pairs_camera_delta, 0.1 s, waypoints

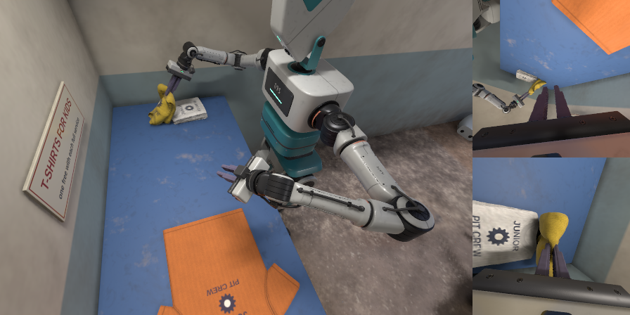R -370 -349 1187, -56 69 45, -71 -12 -69, 8. L -43 46 732, -57 -11 82, -55 78 -28, 16. Base. Camera 858, 8 -65 -76

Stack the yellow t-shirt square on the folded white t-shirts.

R: position x=+8 y=+1 z=+7 rotation rx=-0.2 ry=-0.5 rz=+0.3 grip=-2 | L: position x=+0 y=+0 z=+1 rotation rx=-0.2 ry=+0.4 rz=-0.3 | base forward=+0 left=+0 turn_left=+0.0
